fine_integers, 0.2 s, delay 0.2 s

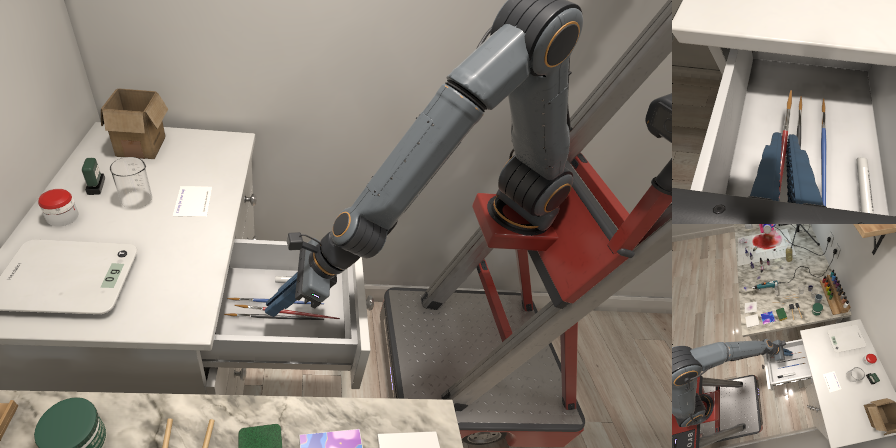R 682 245 79, 55 0 -83, -4 -100 -2, 8. Camera 638 795 832, -9 -73 -68, -99 3 10
68249,24484,7909,-29953,656,-9046,800

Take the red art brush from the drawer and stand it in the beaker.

69018,22520,18371,-29291,516,-11965,2
